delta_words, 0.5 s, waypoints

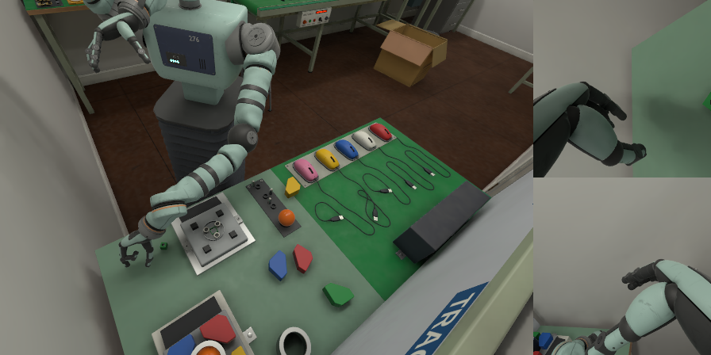R -283 282 516, 36 53 -77, -91 0 -42, 81, tips 13 -10 103, 18 89 104, 3 90 105. L -281 682 228, 2 84 -54, 100 0 3, 24, tips 13 -14 104, 13 -65 105, 5 -37 62. Base. Camera 742, 7 78 62, 100 -9 0

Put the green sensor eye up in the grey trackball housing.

R right 1 L right 25 up 2 away 45 tipaway 1 cw 1 open 1t499500500i500500500m500500500 B500500500
